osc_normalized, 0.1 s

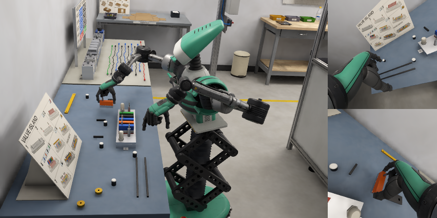R 519 -166 77, 0 1 -100, 97 -26 0, 50, tips 15 1 124, 16 87 123, 7 45 63, -10 42 56, -22 42 51. L 379 423 222, 0 0 -100, -100 -1 0, 59, tips 15 3 125, 15 -97 125, 6 -44 74, -10 -40 66, -21 -39 59. Base. Camera 713 1592 897, -27 -86 -44, -96 26 7

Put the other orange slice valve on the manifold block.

[-0.043, 0.142, 0.038, 0.001, 0.001, 0.011, 0.29, 0.000, 0.000, 0.000, 0.000, 0.000, 0.000, 0.000, 0.000, 0.000, 0.000, 0.000, 0.000, 0.000, 0.000, 0.000, 0.000, 0.000, 0.000, 0.000, 0.000, 0.000, -0.22, 0.000, 0.000, 0.000, 0.000, 0.000, 0.000, 0.000, 0.000, 0.000, 0.000, 0.000, 0.000, 0.000, 0.000, 0.000, 0.000, 0.000, 0.000]
